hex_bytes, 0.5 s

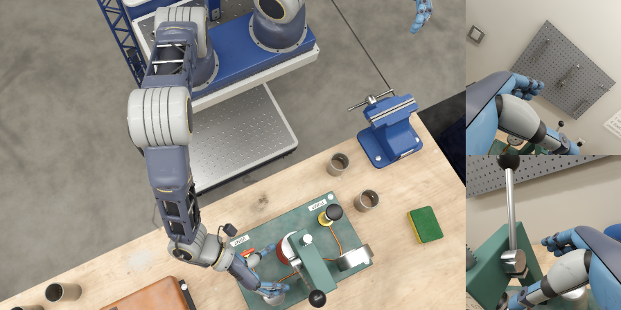R 93 989 47, 88 42 24, 27 -2 -96, 81, tips 13 -8 104, 18 85 106, 3 86 105, -11 87 102. L 282 632 480, -63 -1 -77, -77 0 63, 81, tips 13 10 103, 18 -89 104, 3 -89 105, -11 -90 102. Camera 1222, -1 95 30, 100 1 0

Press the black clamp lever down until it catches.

B3B96B6B6A888FF6670038008008008008008008008008008008008008008007FF801800800000800800800800800800800800800800800800
